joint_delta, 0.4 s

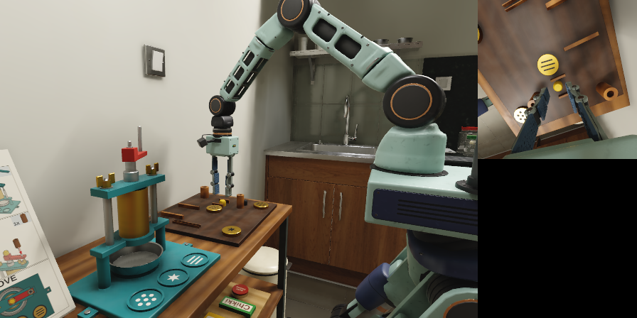R joints 11 45 1 93 -1 42 -94, 559 -96 72, 0 0 -100, 99 -10 0, 40. Torso joints 344. Base. Camera 78 727 339, 45 -88 -17, -89 -46 1

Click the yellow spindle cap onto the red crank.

R502510500499498489500500 B500500500
